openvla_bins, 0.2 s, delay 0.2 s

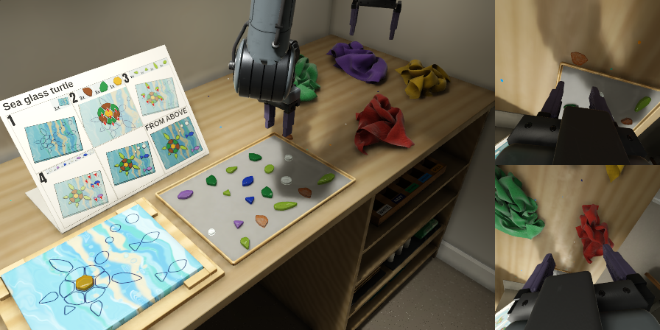R 339 -363 1221, 1 79 61, 95 18 -24, 94. L 83 -102 1200, 0 80 60, 73 41 -55, 50. Base. Camera 708, -1 -80 -61

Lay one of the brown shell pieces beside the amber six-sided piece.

128 128 128 128 128 128 255 135 126 138 129 136 135 136 128 128 128
